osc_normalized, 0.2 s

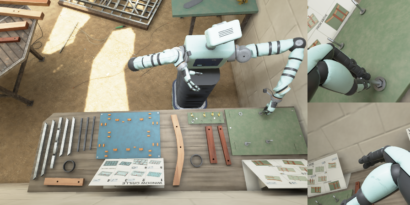R 376 -116 1271, 23 91 -35, 97 -25 -1, 81, tips 13 -10 103, 18 89 104, 3 90 105. L 439 416 920, -2 1 -100, -98 20 2, 0, tips 12 -32 105, 19 -41 105, 6 -47 105. Base. Camera 830 -328 2136, -36 -5 -93, -1 100 -5

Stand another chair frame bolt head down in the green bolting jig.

[0.000, 0.000, 0.000, 0.000, 0.000, 0.000, -1.00, 0.000, 0.000, 0.000, 0.000, 0.000, 0.000, 0.000, 0.000, 0.000, 0.000, 0.001, -0.016, 0.000, 0.000, 0.000, 1.00, 0.000, 0.000, 0.000, 0.000, 0.000, 0.000, 0.000, 0.000, 0.000, 0.000, 0.000, 0.000]
